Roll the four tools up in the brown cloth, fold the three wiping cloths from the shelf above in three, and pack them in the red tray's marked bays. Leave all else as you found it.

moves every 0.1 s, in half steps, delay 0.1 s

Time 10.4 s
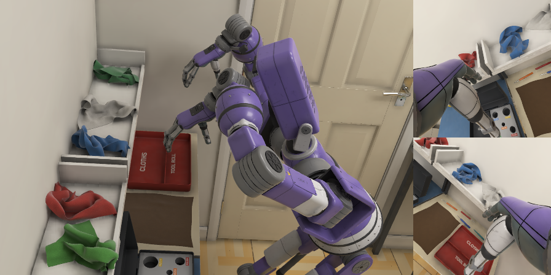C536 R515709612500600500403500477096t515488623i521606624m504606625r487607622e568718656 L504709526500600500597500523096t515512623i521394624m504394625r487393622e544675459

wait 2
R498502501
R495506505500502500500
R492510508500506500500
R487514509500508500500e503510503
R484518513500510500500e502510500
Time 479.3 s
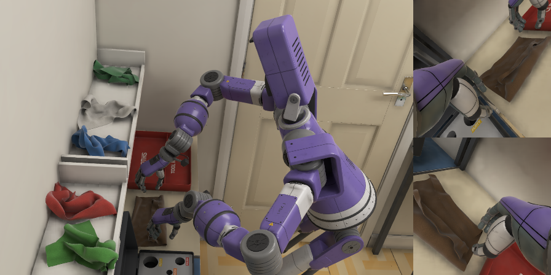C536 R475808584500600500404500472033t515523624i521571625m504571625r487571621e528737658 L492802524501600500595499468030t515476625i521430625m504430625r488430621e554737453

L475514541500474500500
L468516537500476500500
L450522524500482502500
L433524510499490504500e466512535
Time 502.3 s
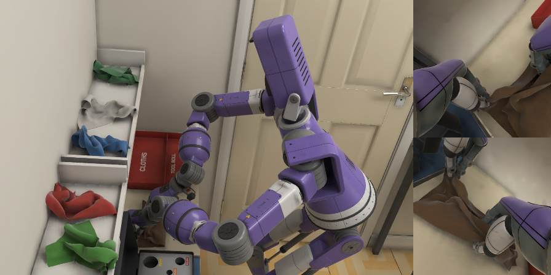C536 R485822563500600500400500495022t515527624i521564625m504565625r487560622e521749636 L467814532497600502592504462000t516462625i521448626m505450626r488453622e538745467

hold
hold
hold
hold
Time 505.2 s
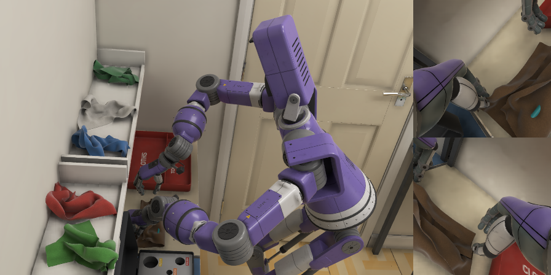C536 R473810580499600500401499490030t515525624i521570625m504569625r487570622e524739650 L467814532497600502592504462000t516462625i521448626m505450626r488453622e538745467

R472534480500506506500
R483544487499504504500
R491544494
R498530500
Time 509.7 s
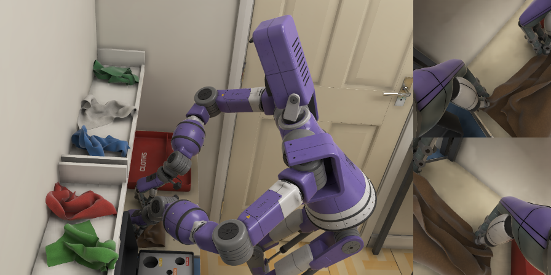C536 R471822576494600499400494494000t515539626i521552626m504551626r487547622e524748644 L467814532497600502592504462000t516462625i521448626m505450626r488453622e538745467

R498482501501502496500 L508492500498492500500
R498476500 L510490502498488500500
R500472500501500496500 L512486503499486498500
R502472500502500492500 L512484501499484498500
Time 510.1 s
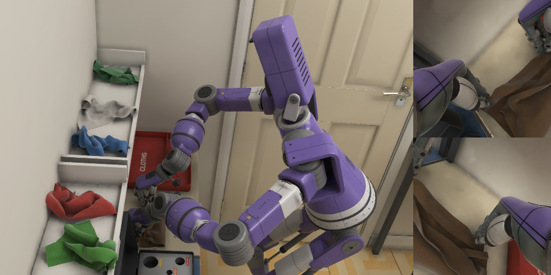C536 R471818576496600500400496495000t515539626i521552626m504550625r487547622e523746645 L468812532497600501595503468000t515462625i521448626m505450626r488453622e539745467

R504470501500500492500 L514484502499484498500
R508472500500500492500 L514484502500484498500
R508474502500500492500 L512486501500486498500
R506478500500500492500 L510488502499488498500
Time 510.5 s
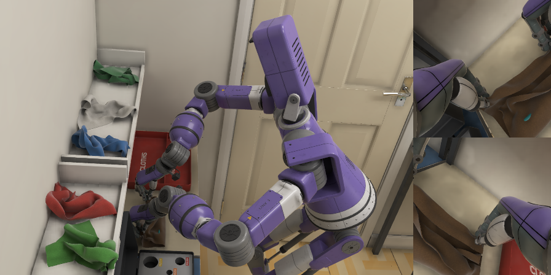C536 R472812576502600500400502495000t515539626i521552626m504550625r487547622e523743646 L471808532499600501598502479000t515462625i521448626m505450626r488453622e539745466

R504486501e496484501 L508492502499492498500
R502490500501500496500 L504494501
L502498500500498500500
hold
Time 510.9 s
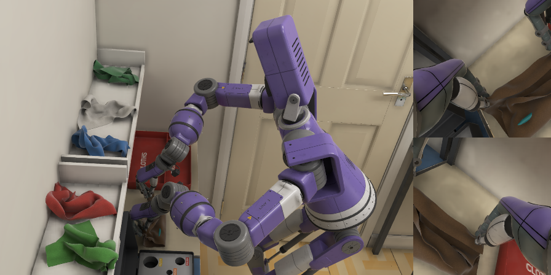C536 R473809576506600500400506495000t515539626i521552626m504550625r487547622e522740646 L473807532500600500599500484000t515462625i521448626m505450626r488453622e539745466

hold
L500500500
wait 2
R502500500
R504498501 L504498499500498500500
R508496502 L509496498
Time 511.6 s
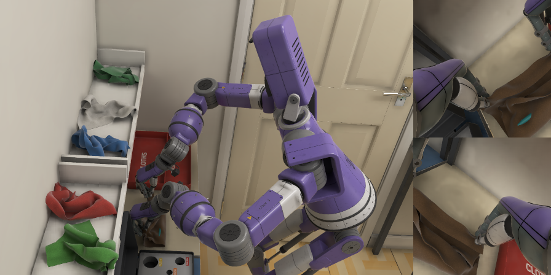C536 R473809576506600501400506495000t515539626i521552626m504550625r487547622e522740646 L473807532500600500599500484000t515462625i521448626m505450626r488453622e539745466

R512492503 L515494500500496500500e503492495
R516490504 L517492498500494500500
R519488505 L521490497500494500500
R521488505 L524492496500494498500
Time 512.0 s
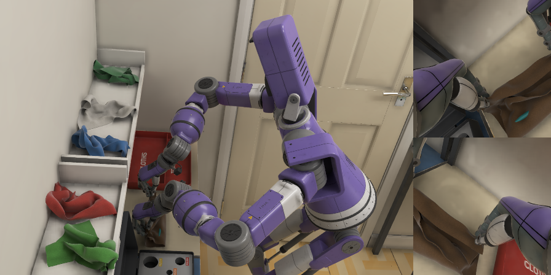C536 R475808577506600500400506495000t515539626i521552626m504550625r487547622e523739647 L475806532499600500599501487000t515462625i521448626m505450626r488453622e540743465

R519488505500500502500 L523492498500494498500
R517490504 L519494499
R514494503 L513494499498498500500
R508496500 L510496501498498500500
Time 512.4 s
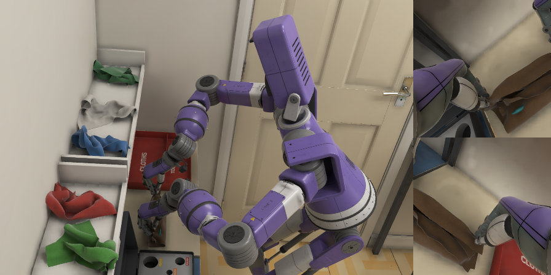C536 R479806578505600500400505495000t515539626i521552626m504550625r487547622e524738650 L480804531500600500600500491000t515462625i521448626m505450626r488453622e541743464

R504498499 L504498499500498500500
hold
L500500500
hold
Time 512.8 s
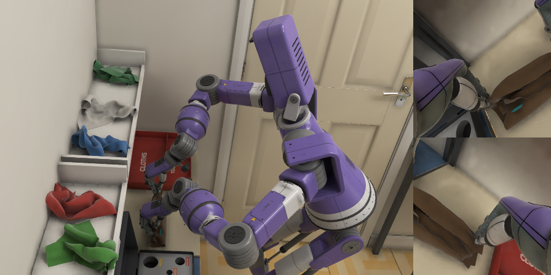C536 R481805578505600500400505495000t515539626i521552626m504550625r487547622e524738651 L481803531500600500600500492000t515462625i521448626m505450626r488453622e542743463

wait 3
R506500501 L504500499
R512502503500500498500 L511502499500498498500
R517504504501500496500 L519504499499498496500
R522504504501500496500 L523504498499498496500
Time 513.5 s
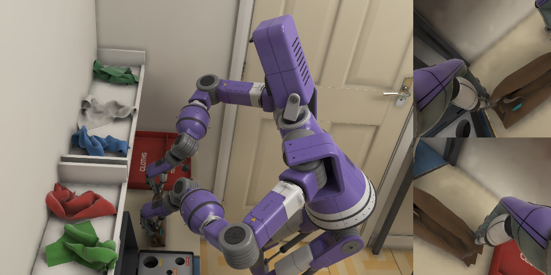C536 R482805578505600500400505495000t515539626i521552626m504550625r487547622e524738651 L482804531501600500600499492000t515462625i521448626m505450626r488453622e542743463

R528504505499500496500 L527504499499498496500
R530504505499500496500 L532504498501498494500
R528504505501500496500 L527504499500498494500
R523504506501500496500e501494504 L523504498499498496500
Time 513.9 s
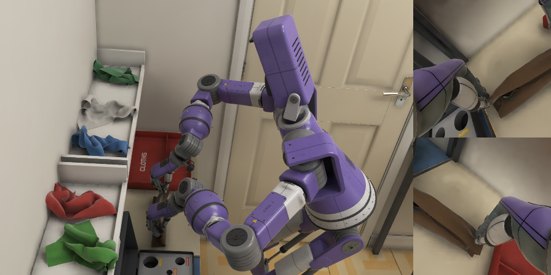C536 R487806579508600500400508495000t515539626i521552626m504550625r487547622e525739653 L488805531504600500600496494000t515462625i521448626m505450626r488453622e544744462

R517504504501500496500 L519504499499498496500
R512500503 L515504498
R508500502
hold
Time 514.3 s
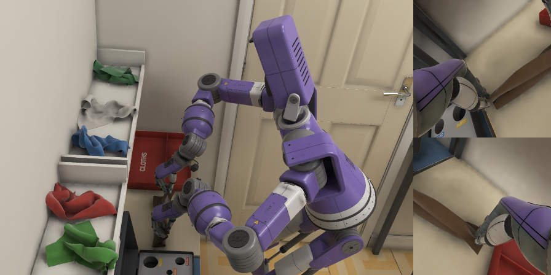C536 R491806580510599500401510495000t515540626i521552626m504550625r487547622e526738654 L492805531507600500600493495000t515462625i521448626m505450626r488453622e545744461

hold
hold
hold
hold
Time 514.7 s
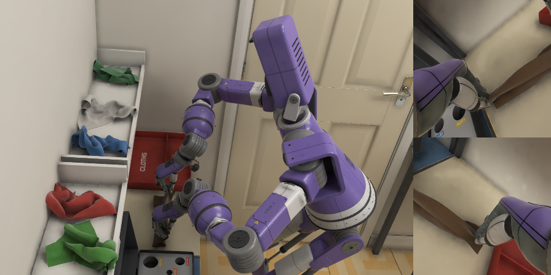C536 R491806580510599501401510495000t515540626i521552626m504551625r487547622e526739654 L492805531507600500600493495000t515462625i521448626m505450626r488453622e545744461

hold
hold
hold
hold
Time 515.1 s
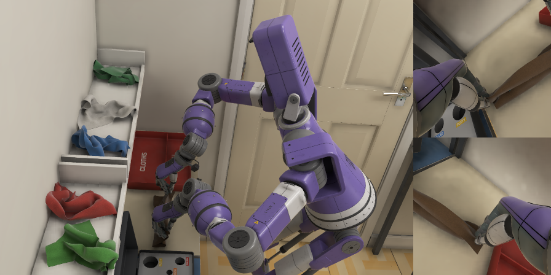C536 R491806580510599501401510495000t515540626i521552626m504551625r487547622e526739654 L492805531507600500600493495000t515462625i521448626m505450626r488453622e545744461

R504504501 L504504501e498496500
R508510500 L508510500500498500500
R514518502500500502500 L514516502
R518520501 L518520501501498502500
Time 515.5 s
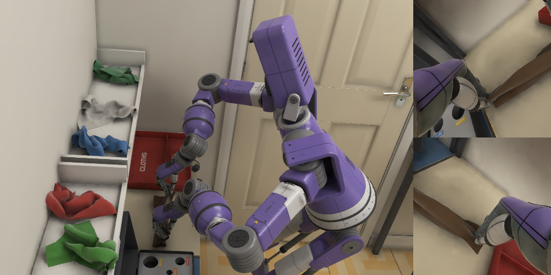C536 R492807580510599501401510495000t515540626i521552626m504551625r487547622e526739654 L493806531507600500600493495000t515462625i521448626m505450626r488453622e545744461

R520524501501500504500 L522526502501498502500
R521528499500500506500 L522530502501498504500
R516530500500500508500 L516534502499498504500
R512530501500500508500 L512534501499500504500
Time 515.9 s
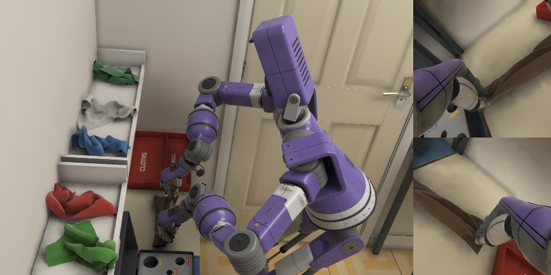C536 R496812580507600501400507495000t515540626i521552626m504550625r487547622e527743654 L497811531505600500600495497000t515462625i521448626m505450626r488453622e547747461

R508528500499500506500 L508530500501500504500
R506522500499500506500 L506524500500500506500
R504518499 L504520499
R502512500501500504500 L502514500
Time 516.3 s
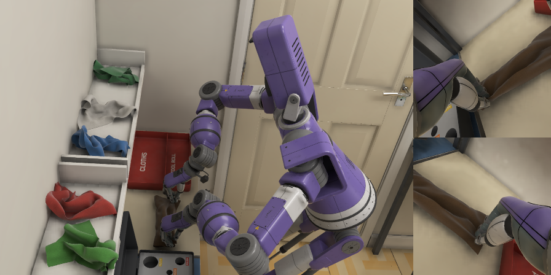C536 R497818580502600500400502495000t515540626i521552626m504550625r487547622e529747654 L498817531501600500600499497000t515462625i521448626m505450626r488453622e549751461

L500508500
hold
R500500500
L502500500500500502500
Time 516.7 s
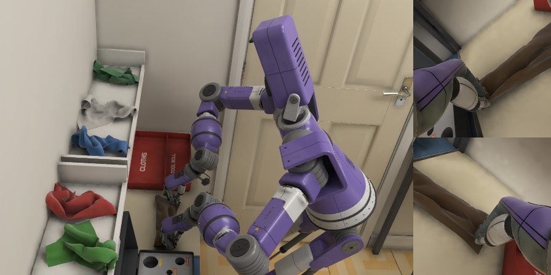C536 R498819580501600500400501495000t515540626i521552626m504550625r487547622e529749654 L499819531501600500600499497000t515462625i521448626m505450626r488453622e549752461

hold
L500500498
hold
R502504500500500502500 L500502498501500502500
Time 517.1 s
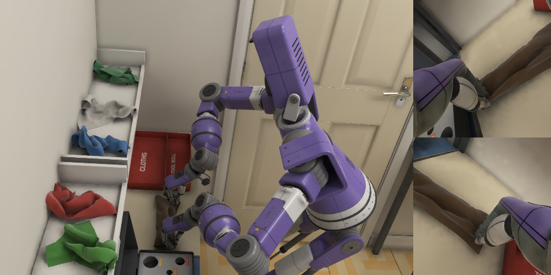C536 R498819580501600500400501495000t515540626i521552626m504550625r487547622e529749654 L499819531500600500600500497000t515462625i521448626m505450626r488453622e549752461

R502506500499498504500 L502506500
R504508501499498506500e502502500 L504510501501500504500e500500500
R502508500499500506500 L502510500499500506500e498500501
R502510499499500506500 L500508500499500506500e502504500
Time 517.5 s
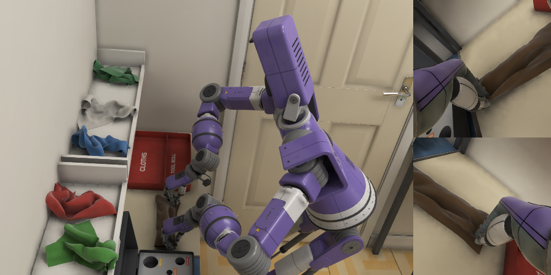C536 R498820580498600500400498494000t515540626i521552626m504550625r487547622e529749654 L499820531498600501600502497000t515462625i521448626m505450626r488453622e550752461

R502510499 L502508499501500504500
hold
R502502500500500502500 L502504500
hold
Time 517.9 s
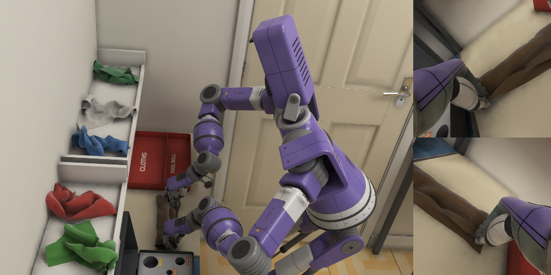C536 R498822580495600499400495494000t515540626i521552626m504551625r487547622e530750654 L499821531495600501600505497000t515462625i521448626m505450626r488453622e550753461

hold
hold
R504504501t502522492i499488495m500495497 L502502499m500506497r500499500
R506504501t501513496i500495498m500501499r500506500 L506504500t501488495i500505498m500499498r499493501
